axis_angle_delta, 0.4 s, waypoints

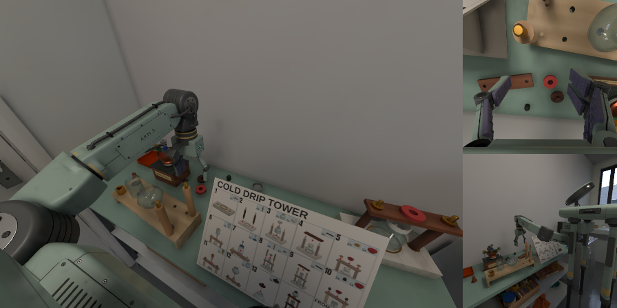R 540 340 975, -4 -1 -100, -9 100 -1, 90. Base. Camera 235 39 1347, 73 36 -57, 44 -90 0

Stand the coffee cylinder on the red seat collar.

position: -4.9 14.2 -0.9; rotation: 0.03 -0.06 1.00 19.7
base: 0.0 0.0 0.0
